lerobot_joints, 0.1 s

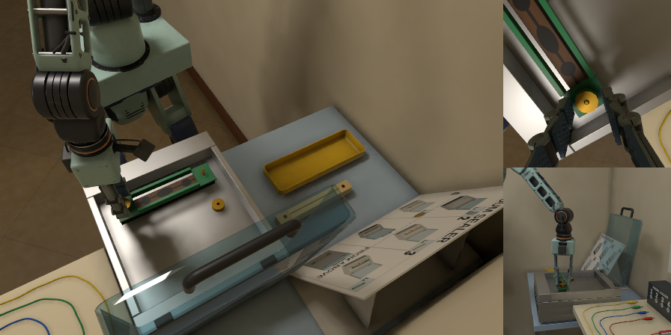R joints 13 20 -19 119 10 42 79, 385 -195 169, 0 1 -100, 89 -45 -1, 37. Torso joints 364. Base. Camera 820 -252 805, -43 39 -81, 63 77 4
{"j1.pos": 12.9, "j2.pos": 19.8, "j3.pos": -18.6, "j4.pos": 119.5, "j5.pos": 9.8, "j6.pos": 42.5, "j7.pos": 79.0, "grip.pos": 27, "t1.pos": 363.7, "forward.pos": 0.0, "left.pos": 0.0, "turn_left.pos": 0.0}

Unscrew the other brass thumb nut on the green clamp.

{"j1.pos": 9.2, "j2.pos": 20.2, "j3.pos": -22.5, "j4.pos": 119.6, "j5.pos": 11.4, "j6.pos": 42.5, "j7.pos": 107.3, "grip.pos": 24, "t1.pos": 363.8, "forward.pos": -0.1, "left.pos": -0.1, "turn_left.pos": 0.0}
